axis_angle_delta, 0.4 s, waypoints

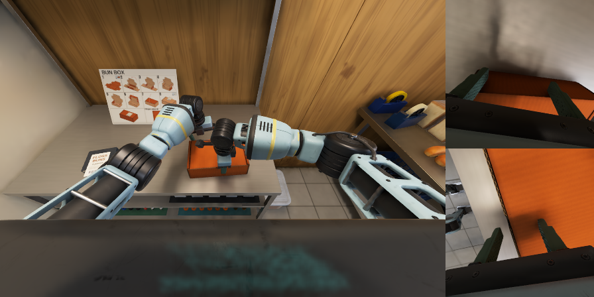R 459 -1 906, 16 2 -99, 98 8 16, 63. L 617 87 890, 6 -16 -98, 7 -98 17, 105. Base. Head 0 50. Camera 105 0 1428, 64 0 -77, 0 -100 0

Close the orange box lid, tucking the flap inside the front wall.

right position: -0.2 -0.1 3.1; gripper: 6.3
left position: 0.2 0.5 3.2; rotation: 0.19 -0.21 -0.96 1.3
head: 0.2 0.0
